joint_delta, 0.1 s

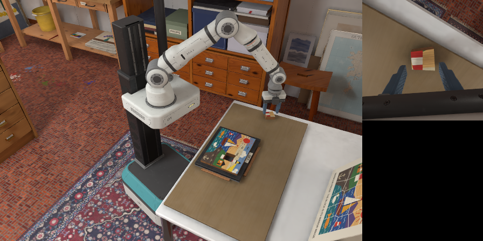R joints -45 48 93 0 39 84, 475 410 61, 0 0 -100, 63 77 0, 58. Torso joints 479. Base. Camera 1089 -761 1078, -58 50 -65, 68 73 -4

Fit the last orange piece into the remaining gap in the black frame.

R500515499500486496500 B500500500
